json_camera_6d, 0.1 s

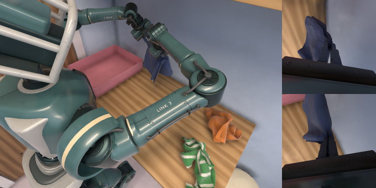R 117 -204 776, 25 14 96, 74 -66 -10, 4. L 48 -301 875, 46 41 79, 75 -66 -9, 9. Base. Camera 1475, 2 -69 -72
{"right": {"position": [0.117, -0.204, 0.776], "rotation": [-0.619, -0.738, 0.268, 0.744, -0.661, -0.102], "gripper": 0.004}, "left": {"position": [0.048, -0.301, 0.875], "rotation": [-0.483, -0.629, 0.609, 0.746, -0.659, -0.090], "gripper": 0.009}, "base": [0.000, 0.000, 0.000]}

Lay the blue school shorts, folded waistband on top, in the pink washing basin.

{"right": {"position": [0.125, -0.213, 0.785], "rotation": [-0.591, -0.754, 0.287, 0.753, -0.644, -0.139], "gripper": 0.005}, "left": {"position": [0.061, -0.313, 0.886], "rotation": [-0.452, -0.648, 0.614, 0.755, -0.644, -0.124], "gripper": 0.005}, "base": [0.000, 0.000, 0.000]}
